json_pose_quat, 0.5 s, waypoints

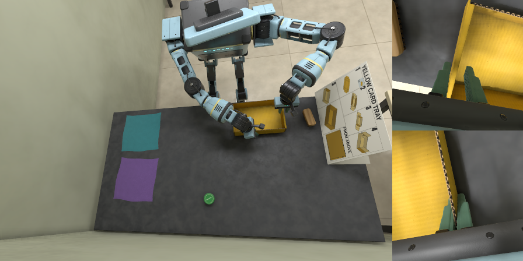R 584 178 818, -2 40 -91, 100 2 -1, 2. L 487 326 886, 1 0 -100, 2 -100 0, 24. Base. Camera 1021 102 2036, -36 -20 -91, -2 98 -21
{"right": {"position": [0.584, 0.178, 0.818], "rotation": [0.152, -0.686, -0.697, -0.141], "gripper": 0.002}, "left": {"position": [0.487, 0.326, 0.886], "rotation": [0.002, 1.000, 0.010, 0.005], "gripper": 0.024}, "base": [0.000, 0.000, 0.000]}

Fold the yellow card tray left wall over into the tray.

{"right": {"position": [0.585, 0.177, 0.806], "rotation": [0.154, -0.689, -0.695, -0.139], "gripper": 0.000}, "left": {"position": [0.489, 0.320, 0.888], "rotation": [0.003, 1.000, 0.010, 0.001], "gripper": 0.000}}
